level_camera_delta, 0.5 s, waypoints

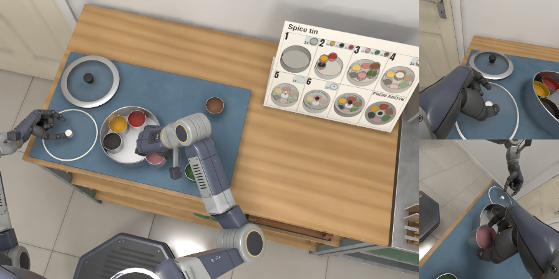R -152 1075 319, 0 100 0, -99 0 12, 34, tips 15 12 124, 15 79 126, 6 44 66, -9 40 58, -21 40 53. L -447 1129 422, 69 72 8, 12 0 -99, 22, tips 15 -21 125, 15 -73 126, 6 -43 75, -9 -40 66, -22 -39 60. Base. Camera 1212, 0 95 32, 100 0 0

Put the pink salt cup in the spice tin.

R410502523500505500485t501512499i501488499m500500498r499502497l500501498 L499500500500500500499t500500500i500501499m500500500r500499500l501500500 B500500500
